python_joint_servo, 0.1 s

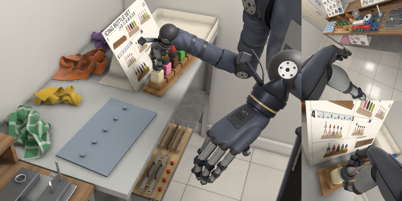R joints -12 13 47 113 -13 -94 55, 239 -602 134, -1 0 -100, -18 -98 0, 44, tips 15 17 124, 24 75 125, 6 76 125, -10 43 56, -22 42 51. L joints 79 53 -58 124 63 -97 61, 500 202 436, 0 0 -100, -100 0 0, 96, tips 15 12 123, 21 -106 124, 4 -106 125, -13 -107 122, -28 -104 102. Torso joints 888. Camera 856 610 997, -34 -71 -62, -90 44 0
right.servo_j([-0.217, 0.235, 0.812, 1.979, -0.225, -1.643, 0.958])
right.gripper.move(0.044)
right.move_thumb(0.015, 0.017, 0.124)
right.move_index(0.024, 0.075, 0.125)
right.move_middle(0.006, 0.076, 0.125)
right.move_ring(-0.010, 0.043, 0.056)
right.move_little(-0.022, 0.042, 0.051)
left.servo_j([1.380, 0.924, -1.011, 2.162, 1.097, -1.699, 1.067])
left.gripper.move(0.096)
left.move_thumb(0.015, 0.012, 0.123)
left.move_index(0.021, -0.106, 0.124)
left.move_middle(0.004, -0.106, 0.125)
left.move_ring(-0.013, -0.107, 0.122)
left.move_little(-0.028, -0.104, 0.102)
torso.move(0.888)

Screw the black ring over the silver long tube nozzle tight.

right.servo_j([-0.418, 0.277, 0.865, 2.028, 0.120, -1.391, 0.650])
right.gripper.move(0.047)
right.move_thumb(0.015, 0.016, 0.124)
right.move_index(0.024, 0.076, 0.125)
right.move_middle(0.006, 0.077, 0.125)
right.move_ring(-0.010, 0.043, 0.057)
right.move_little(-0.021, 0.041, 0.051)
left.servo_j([1.381, 0.923, -1.011, 2.162, 1.097, -1.700, 1.068])
